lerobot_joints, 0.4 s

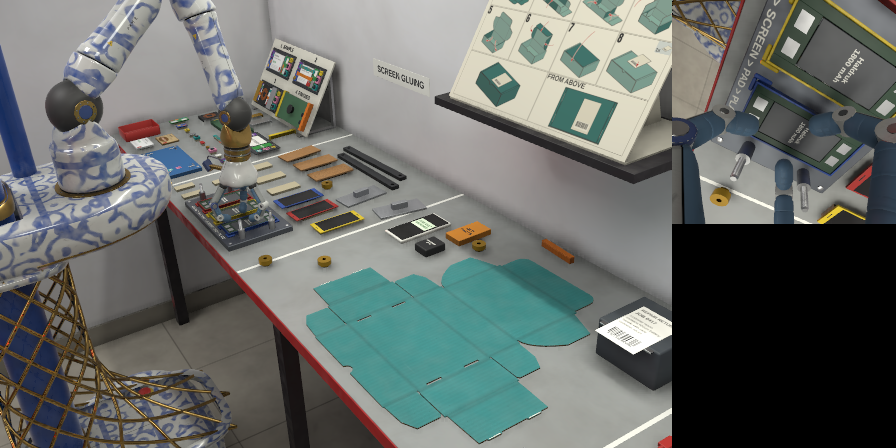R joints -14 42 -29 133 53 22 -61, 355 -72 37, -9 -1 -100, 100 1 -9, 49, tips 0 -33 133, 28 16 133, -28 16 133. Torso joints 558. Base. Camera -137 -1538 808, 40 79 -47, 87 -48 -7
{"j1.pos": -13.7, "j2.pos": 42.5, "j3.pos": -28.6, "j4.pos": 132.6, "j5.pos": 53.0, "j6.pos": 22.2, "j7.pos": -61.0, "grip.pos": 35, "thumb_x.pos": 0.0, "thumb_y.pos": -32.8, "thumb_z.pos": 133.2, "index_x.pos": 28.1, "index_y.pos": 16.1, "index_z.pos": 132.8, "middle_x.pos": -28.1, "middle_y.pos": 16.2, "middle_z.pos": 132.7, "t1.pos": 558.0, "forward.pos": 0.0, "left.pos": 0.0, "turn_left.pos": 0.0}

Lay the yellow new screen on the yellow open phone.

{"j1.pos": -20.3, "j2.pos": 37.9, "j3.pos": -39.1, "j4.pos": 128.9, "j5.pos": 42.2, "j6.pos": 32.5, "j7.pos": -52.2, "grip.pos": 35, "thumb_x.pos": 0.0, "thumb_y.pos": -32.8, "thumb_z.pos": 133.1, "index_x.pos": 28.1, "index_y.pos": 16.0, "index_z.pos": 132.8, "middle_x.pos": -28.1, "middle_y.pos": 16.0, "middle_z.pos": 132.6, "t1.pos": 557.9, "forward.pos": 0.0, "left.pos": -0.1, "turn_left.pos": 0.0}
